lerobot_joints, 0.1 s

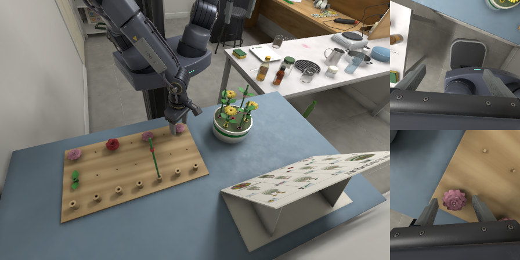R joints 7 43 11 111 -49 38 23, 427 -180 39, -1 0 -100, 34 -94 0, 65. L joints -32 -8 -6 110 -19 87 28, 297 193 351, 0 0 -100, 0 -100 0, 110. Torso joints 574. Camera 863 -456 632, -49 41 -76, 59 81 6
{"right_j1.pos": 6.8, "right_j2.pos": 42.8, "right_j3.pos": 10.9, "right_j4.pos": 111.2, "right_j5.pos": -48.5, "right_j6.pos": 37.9, "right_j7.pos": 23.4, "right_grip.pos": 59, "left_j1.pos": -31.9, "left_j2.pos": -7.9, "left_j3.pos": -6.5, "left_j4.pos": 110.2, "left_j5.pos": -19.0, "left_j6.pos": 86.9, "left_j7.pos": 28.2, "left_grip.pos": 100, "t1.pos": 574.5}

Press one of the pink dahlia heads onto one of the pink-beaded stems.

{"right_j1.pos": 6.0, "right_j2.pos": 44.5, "right_j3.pos": 9.2, "right_j4.pos": 111.4, "right_j5.pos": -50.4, "right_j6.pos": 35.6, "right_j7.pos": 25.1, "right_grip.pos": 23, "left_j1.pos": -31.9, "left_j2.pos": -8.0, "left_j3.pos": -6.5, "left_j4.pos": 110.3, "left_j5.pos": -19.0, "left_j6.pos": 86.9, "left_j7.pos": 28.2, "left_grip.pos": 100, "t1.pos": 574.6}
